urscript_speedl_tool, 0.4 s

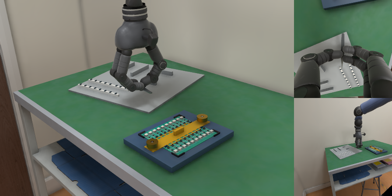R -36 354 851, 1 100 0, -88 1 -48, 0, tips 0 -13 158, 15 9 160, -15 9 160. Camera 1189, -2 41 91, 100 5 0

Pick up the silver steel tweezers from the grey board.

speedl(in_tool([0.140, 0.048, -0.015, -0.01, 0.00, 0.98]), a=5)
rq_move(255)
set_thumb([0.000, 0.002, -0.001])
set_index([0.000, -0.002, -0.002])
set_middle([0.000, 0.000, 0.000])
